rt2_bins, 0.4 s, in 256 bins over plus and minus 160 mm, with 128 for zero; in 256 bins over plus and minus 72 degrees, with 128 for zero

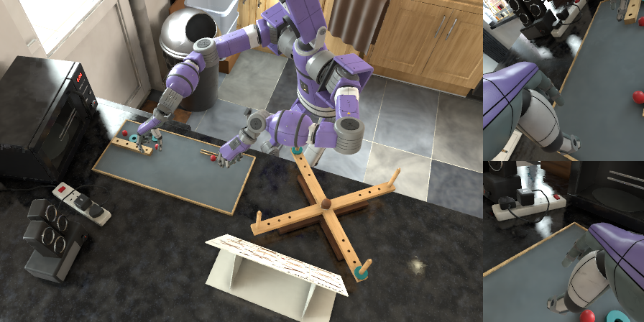R 739 -115 76, 21 37 -91, 88 -48 1, 32, tips 15 14 125, 15 79 126, 6 44 74, -10 40 66. L 540 150 132, 0 0 -100, -99 17 0, 34, tips 15 -13 124, 14 -80 126, 7 -44 74, -10 -40 66. Base. Camera 999 838 1345, -34 -45 -82, -81 59 1

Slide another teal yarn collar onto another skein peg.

0 128 128 128 128 128 128 169 128 128 128 128 128 128 128 128 128 128 128 128 128 127 128 128 128 128 165 128 128 128 128 128 128 128 128 128 128 128 128 151 90 118
